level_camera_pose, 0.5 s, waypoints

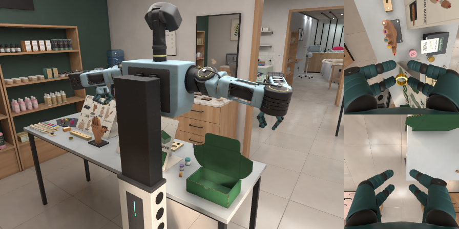R 461 400 1069, 0 100 0, -81 0 59, 31, tips 19 -24 131, 19 24 131, -19 24 131, -19 -24 131. L -473 425 1573, 2 100 -2, 72 0 69, 18, tips 19 17 108, 19 -17 107, -19 -18 108, -19 18 108. Base. Camera 1515, 0 30 95, 100 1 0
R615600517500600500419500559031t500500500i500500500m500500500r500500500 L382606643502600498572500569018t500500500i500500500m500500500r500500500 B500500500

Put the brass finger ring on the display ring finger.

R615600517500600500419500559032i500500499m500500499r500500499 L358619649501600499559500581018t500501500m500503499r500497499
